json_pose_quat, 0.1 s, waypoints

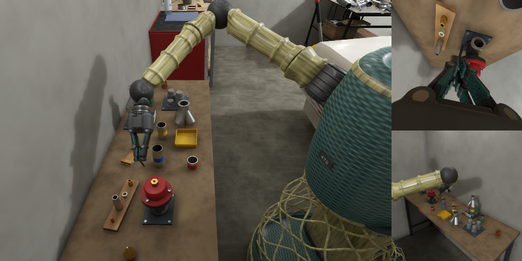R 758 -199 162, 16 71 -68, -96 26 5, 5. Camera 688 373 735, -17 -75 -64, -98 22 0
{"arm": {"position": [0.758, -0.199, 0.162], "rotation": [0.303, -0.548, 0.735, 0.260], "gripper": 0.005}}

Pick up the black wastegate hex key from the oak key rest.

{"arm": {"position": [0.751, -0.178, 0.174], "rotation": [0.369, -0.539, 0.688, 0.315], "gripper": 0.000}}
